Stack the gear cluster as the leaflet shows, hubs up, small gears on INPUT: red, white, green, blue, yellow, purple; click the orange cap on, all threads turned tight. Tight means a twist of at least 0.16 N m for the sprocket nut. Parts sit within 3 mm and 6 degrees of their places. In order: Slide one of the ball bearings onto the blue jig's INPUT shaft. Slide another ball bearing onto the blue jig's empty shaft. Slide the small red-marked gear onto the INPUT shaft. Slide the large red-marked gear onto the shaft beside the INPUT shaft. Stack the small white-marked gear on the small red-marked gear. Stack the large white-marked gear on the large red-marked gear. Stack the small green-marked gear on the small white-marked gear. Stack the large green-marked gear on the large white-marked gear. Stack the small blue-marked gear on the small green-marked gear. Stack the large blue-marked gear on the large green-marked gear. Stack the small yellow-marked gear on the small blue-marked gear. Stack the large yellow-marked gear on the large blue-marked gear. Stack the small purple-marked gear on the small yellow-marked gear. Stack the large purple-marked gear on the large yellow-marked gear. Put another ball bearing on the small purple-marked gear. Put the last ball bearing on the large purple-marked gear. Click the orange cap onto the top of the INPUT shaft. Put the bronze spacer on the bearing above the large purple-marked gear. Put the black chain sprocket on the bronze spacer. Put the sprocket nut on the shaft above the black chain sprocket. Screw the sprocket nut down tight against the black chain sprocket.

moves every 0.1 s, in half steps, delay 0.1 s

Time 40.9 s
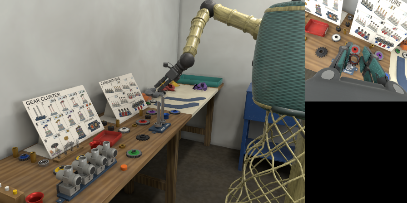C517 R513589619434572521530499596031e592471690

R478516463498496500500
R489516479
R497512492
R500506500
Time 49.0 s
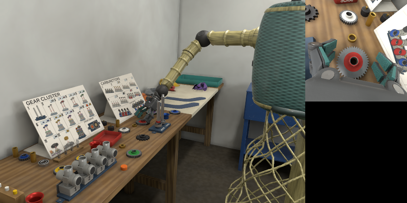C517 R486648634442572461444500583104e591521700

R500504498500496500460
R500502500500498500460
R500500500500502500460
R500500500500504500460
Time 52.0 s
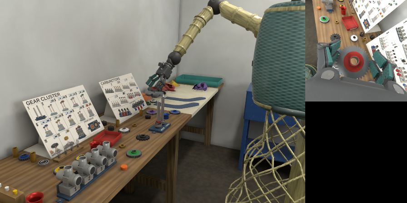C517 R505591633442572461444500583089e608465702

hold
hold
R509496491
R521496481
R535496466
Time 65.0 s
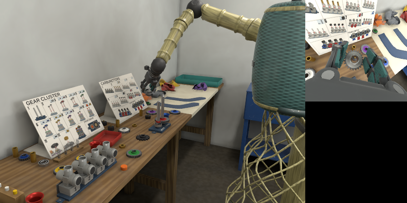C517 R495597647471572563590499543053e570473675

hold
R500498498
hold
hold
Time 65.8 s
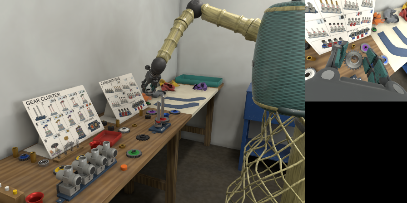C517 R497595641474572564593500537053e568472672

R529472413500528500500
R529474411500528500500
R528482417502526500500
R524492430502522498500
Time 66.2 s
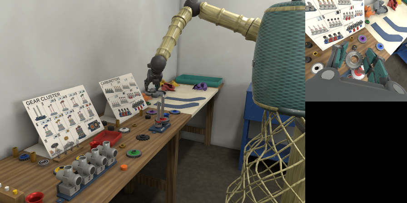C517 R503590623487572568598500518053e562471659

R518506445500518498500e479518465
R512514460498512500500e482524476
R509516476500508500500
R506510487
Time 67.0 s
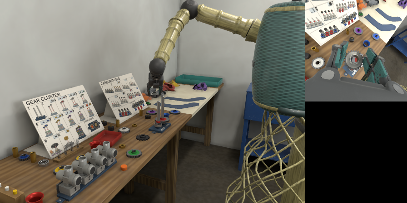C517 R507593613495572569600500508053e558476652

hold
R511500494500502502500
R523506490
R530516485
R530526485
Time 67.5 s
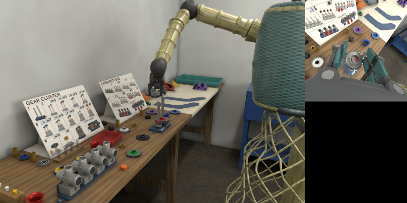C517 R510594612495572569600501507053e557476651

R519530491
R508530497
R502528498
R500526498
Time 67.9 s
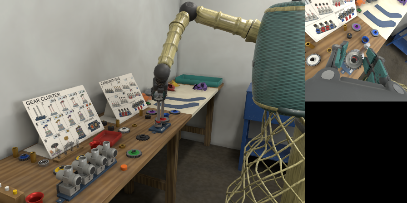C517 R513601610495572570600500507053e555480650

R500540500
R500560500
R500574500
R500582500e482566489
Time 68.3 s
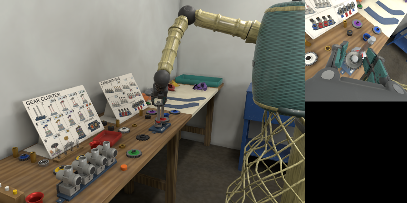C517 R513611610495572570600500507053e552489647

R500580498
R500574500498500500500
R502554500
R502532498
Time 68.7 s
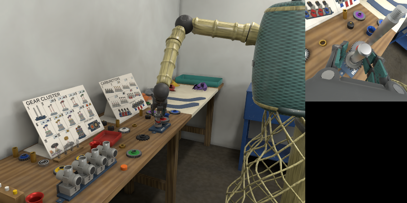C517 R513629610496572569600500506053e550501645

R500514498
R500506500500500500510
R500502500500500500508
hold
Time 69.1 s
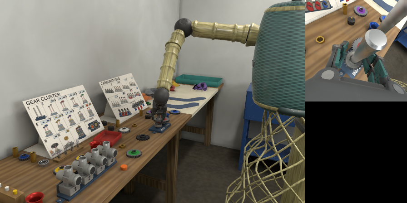C517 R513632610495572569600500506062e549503644

hold
hold
hold
R502492488
R502480475
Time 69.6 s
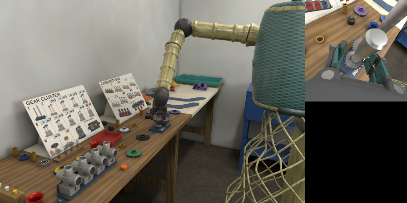C517 R513631609495572569600500507062e549502644

R503460455
R505442439
R502428431500498500500
R496424434500494500500
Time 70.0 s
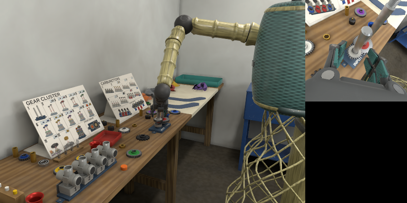C517 R514620597494572569600501507062e549495638

R481432456500488498500
R467444481502482498521
R451458499500474500500
R441474509500466500500
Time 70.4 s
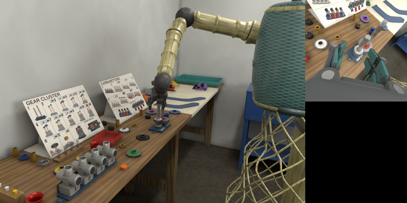C517 R507607592486572568598500521079e550486635

R433494514500462502500
R431514514500460502500e502504514
R431536514500460500500
R431552514500460500500
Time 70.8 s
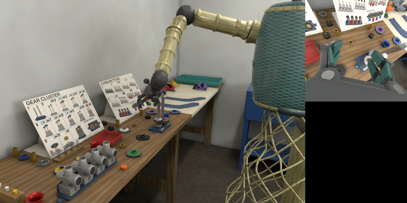C517 R492609595467572561588499548082e550486637

R431562512500460502500
R431566512498460502500
R433568512498460500500
R433566512498460500500
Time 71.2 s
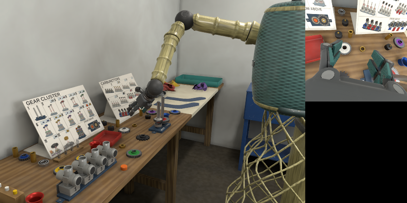C517 R477623597451572549570499571083e549494638

R437564512498462500500
R441558511498466502500
R453550511500472502500
R465538507500478502500
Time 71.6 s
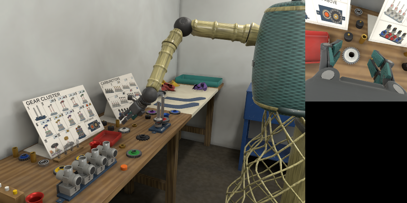C517 R464635600440572536551499586083e548503639

R479526505498484500500e500526512
R486514502498490500500e502516514
R494506503
R498504500
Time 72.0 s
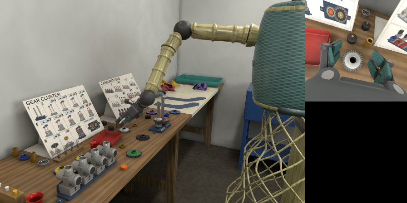C517 R461639601438572531544500590083e548506641

R500502498
hold
hold
hold
R498506500
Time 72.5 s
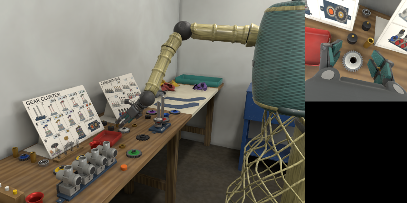C517 R461639601437572530544500590083e548506641

R498514500
R498524500
R498530500
R500528500
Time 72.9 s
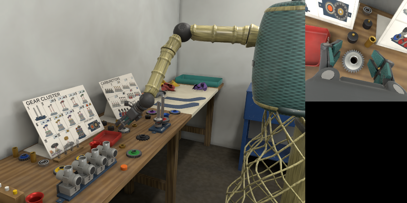C517 R460644601438572530544500590082e547510640

R502520500500498500500
R500508502500496500500
R500504502500496500460
R500502500500500500460
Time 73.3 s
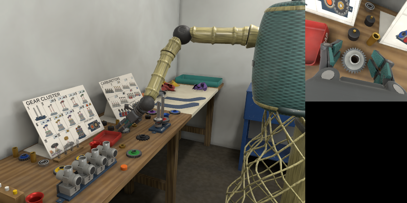C517 R460647601437572529542500591078e547513640

R500500500500504500460
R500500498500502500490
R500500498500500500490
R502500500500500500490
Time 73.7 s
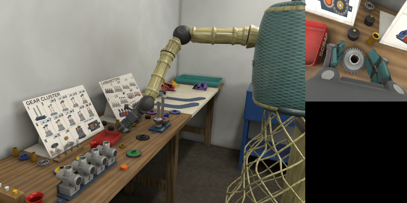C517 R460647601437572530543500590068e547513639

hold
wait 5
R500486500
R502470502
R507442505500496500500
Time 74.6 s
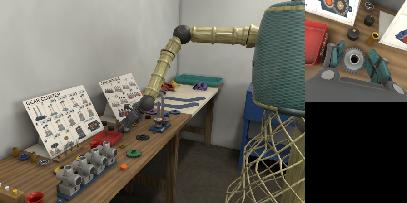C517 R460645601437572530543500590068e548510640

R515420508500490500500e513432532
R524404511500486500500e521418545
R530400514500484500500
R535398517500480500500
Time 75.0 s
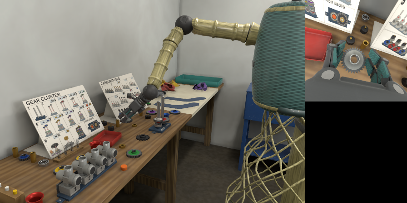C517 R465626603435572524535500594068e552493649

R539402520500476500500
R550412525500470500500e553416573
R559426530500466500500e561430584
R562440533500464500500e563442584
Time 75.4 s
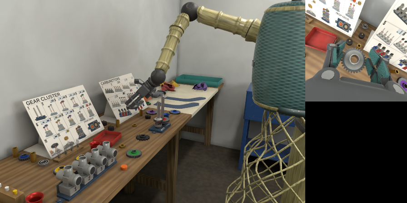C517 R476608608431572510514500599068e563475664

R562450533500462500500e567450585
R563454531500462500500e571460584
R565456529500462500500e575464582
R565456531500462500500e576466577
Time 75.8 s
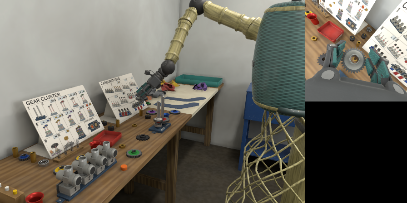C517 R489598615431572490486500599068e578466682

R563460531500462500500e578470573
R561468529500464498500e577478569
R557476528500466498500e569486558
R550484525500470500500
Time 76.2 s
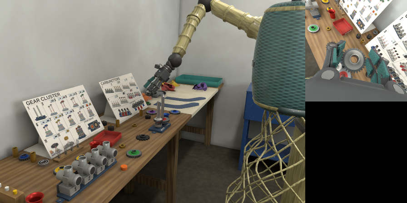C517 R502591621436572472461500592068e594461696

R544492522500474500500
R535496515500480500500
R528498512500484500500
R517500508500490500500
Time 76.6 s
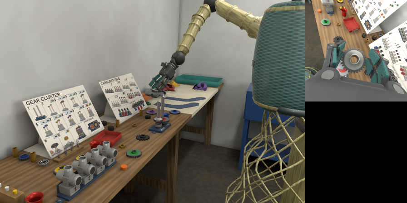C517 R510590625441572463446500584068e603461704

R509498505500494500500
hold
R502498500
hold
hold
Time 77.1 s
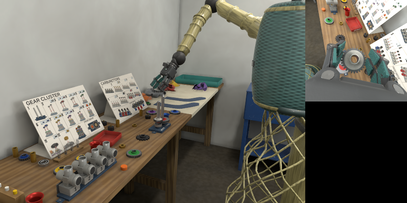C517 R511590626442572461444500583068e604462705

hold
R513498490500498500500
R524498482
R531504479502500500500
R533514477
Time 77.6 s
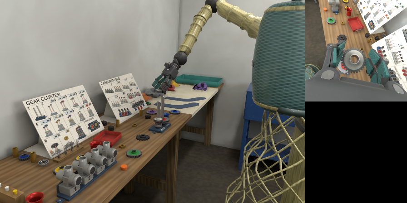C517 R516591623443572461444500583068e604461705

R522520483
R507522493
R502522500
R502520500
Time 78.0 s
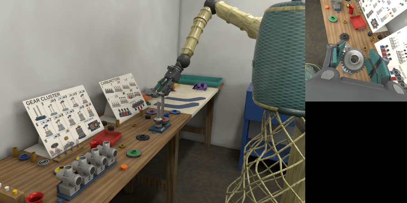C517 R518596621443572461444500583068e602466706

R502522500
R502532500
R500552498
R500572498
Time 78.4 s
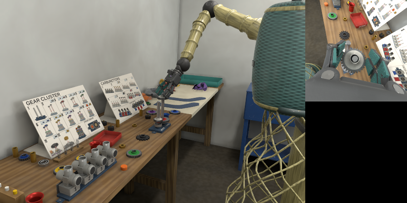C517 R518604621443572462444499583068e600473708

R500584498e485594522
R500588498e485598519
R502586500498500500500
R502580500
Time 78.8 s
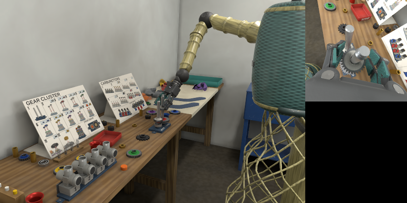C517 R518622621443572461444500583068e596493711

R502560500
R502536498
R502514498
R502504498500500500510
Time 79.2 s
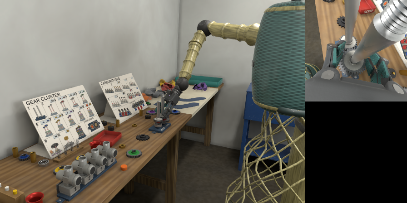C517 R518632621443572461444500583068e595502712

R500500498500500500508
R500502498
R500502500
hold
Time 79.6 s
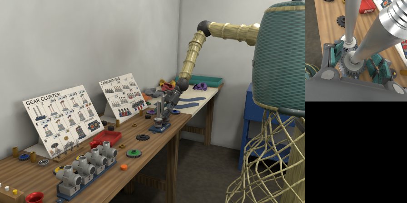C517 R518633621443572461444500583076e595503712

hold
hold
R509492505
R520480511
R536462523
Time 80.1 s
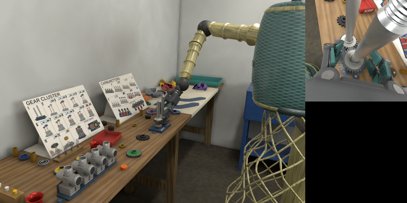C517 R520631623443572461444500583076e597501713

R549446533
R551436545500502500500
R547436556500506500500
R525452569502512500500e574450531
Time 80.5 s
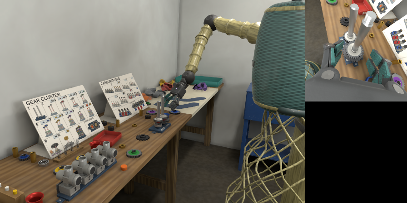C517 R531618632442572462446500584076e612489721

R498470583502520498487
R476488595500528498500
R463498601500532500500
R459502603500534500500
